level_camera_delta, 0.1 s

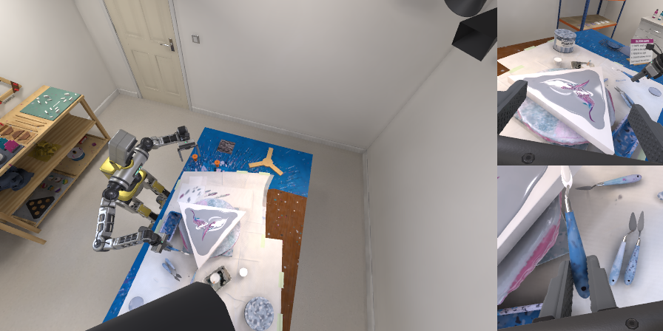R -396 1518 348, 43 90 -11, -23 0 -97, 17. L -304 1270 892, 36 29 -89, -93 0 -38, 110. Base. Camera 2489, 6 83 55, 100 -7 0

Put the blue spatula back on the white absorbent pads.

R504540480499506498494 L500500500 B500500500
